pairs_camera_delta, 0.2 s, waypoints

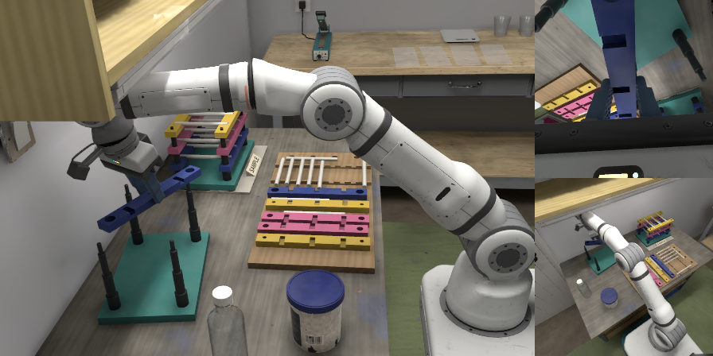R -216 27 1020, 26 68 69, -81 -24 54, 28. Base. Camera 706, -6 -87 -49

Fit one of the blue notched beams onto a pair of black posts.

position x=-17 y=-1 z=-1 rotation rx=-0.1 ry=-8.3 rz=-4.5 grip=-28 | base forward=+0 left=+0 turn_left=+0.0
